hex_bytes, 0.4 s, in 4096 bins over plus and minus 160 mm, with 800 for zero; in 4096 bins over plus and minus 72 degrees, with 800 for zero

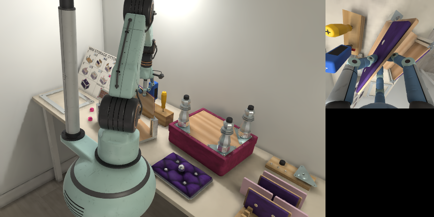R -53 676 1296, -2 100 -1, -83 -2 -56, 21, tips 0 -14 146, 17 12 146, -19 11 146. Base. Camera 903, 3 51 86, 100 -6 0

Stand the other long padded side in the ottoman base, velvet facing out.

7FA7DE8767F77ED7F1F34800800800800800800800800800800800800
